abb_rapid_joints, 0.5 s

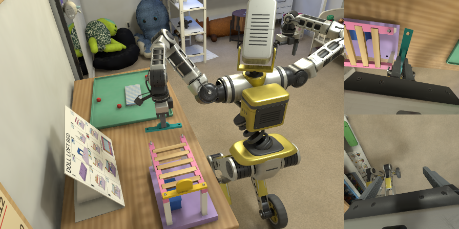R joints -5 115 28 116 -58 97 -145, 320 -338 221, 0 0 -100, 0 -100 0, 110. L joints 143 27 37 120 41 84 -83, -79 449 238, 1 0 -100, 99 -12 1, 7. Torso joints 236. Base. Camera -927 569 913, 79 -15 -60, -24 -97 -8
T_ROB_R: MoveAbsJ [-4.6,114.9,27.6,115.9,-57.7,97.4,-144.7], vmax, fine, tool0;
T_ROB_R: g_MoveTo 110.0;
T_ROB_L: MoveAbsJ [142.9,26.7,36.8,119.9,41.0,83.7,-82.7], vmax, fine, tool0;
T_ROB_L: g_MoveTo 6.7;
Set_torso [235.7];
Set_base [0.0,0.0,0.0];

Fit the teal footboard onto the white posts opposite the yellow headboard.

T_ROB_L: MoveAbsJ [149.5,32.3,31.3,116.0,41.6,81.6,-80.5], vmax, fine, tool0;
T_ROB_L: g_MoveTo 0.0;
